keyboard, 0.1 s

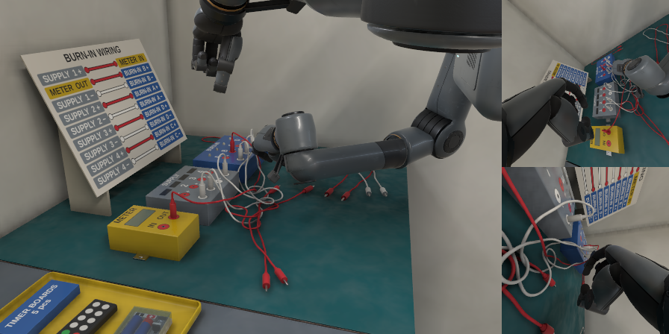R 63 353 990, 33 70 63, -73 -23 64, 7, tips 17 30 107, 25 63 109, 6 44 75, -13 40 67. L -54 131 705, -16 99 5, 21 9 -97, 7, tips 17 -30 108, 25 -63 109, 6 -44 75, -13 -40 66. Base. Camera 424, 0 35 94, 100 0 0

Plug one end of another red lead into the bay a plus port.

R> d1 f2 x1
